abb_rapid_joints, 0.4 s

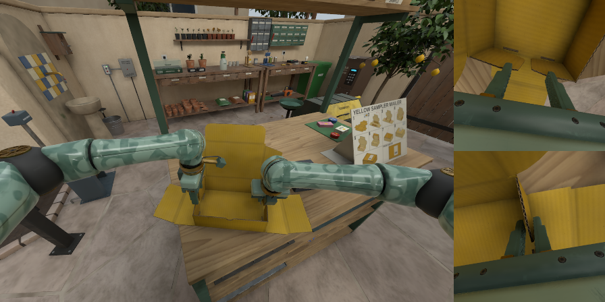R joints 88 35 -96 109 86 -92 107, 511 -134 38, 32 0 -95, -3 -100 -1, 14. L joints 95 27 -94 96 116 -103 7, 503 102 82, 2 1 -100, -100 7 -2, 55. Torso joints 283. Base. Head 0 37. Camera 172 0 513, 80 0 -60, 0 -100 0
T_ROB_R: MoveAbsJ [88.2,35.3,-96.0,108.5,86.2,-92.0,107.4], vmax, fine, tool0;
T_ROB_R: g_MoveTo 14.4;
T_ROB_L: MoveAbsJ [95.1,27.0,-93.5,95.7,116.0,-102.6,7.0], vmax, fine, tool0;
T_ROB_L: g_MoveTo 55.0;
Set_torso [283.3];
Set_base [0.0,0.0,0.0];
Set_head [0.0,37.1];

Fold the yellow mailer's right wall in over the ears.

T_ROB_R: MoveAbsJ [97.4,41.2,-94.0,115.7,101.2,-98.8,109.2], vmax, fine, tool0;
T_ROB_L: MoveAbsJ [93.5,26.5,-93.9,94.2,115.2,-102.0,5.7], vmax, fine, tool0;
T_ROB_L: g_MoveTo 58.1;
Set_torso [282.4];
